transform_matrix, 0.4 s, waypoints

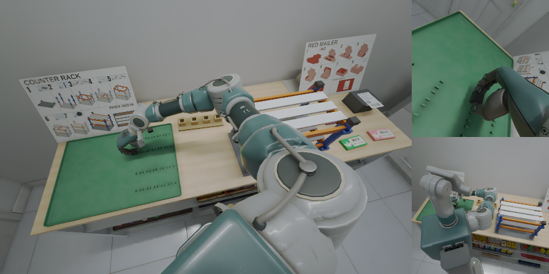R 585 -27 917, 0 0 -100, 47 88 0, 21, tips 15 28 124, 23 64 125, 6 65 125, -10 41 57, -22 41 52. Base. Head -41 57. Camera 108 -49 1567, 41 -36 -84, -66 -76 0
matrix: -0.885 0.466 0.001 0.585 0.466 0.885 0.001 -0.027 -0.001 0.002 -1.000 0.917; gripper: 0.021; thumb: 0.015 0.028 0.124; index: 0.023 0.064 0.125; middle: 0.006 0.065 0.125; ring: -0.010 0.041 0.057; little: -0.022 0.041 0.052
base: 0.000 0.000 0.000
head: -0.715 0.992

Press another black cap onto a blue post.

matrix: -0.885 0.466 0.001 0.580 0.466 0.885 0.002 -0.039 0.000 0.002 -1.000 0.924; gripper: 0.007; thumb: 0.017 0.050 0.117; index: 0.022 0.053 0.121; middle: 0.006 0.055 0.121; ring: -0.010 0.043 0.056; little: -0.021 0.042 0.051
head: -0.712 0.992
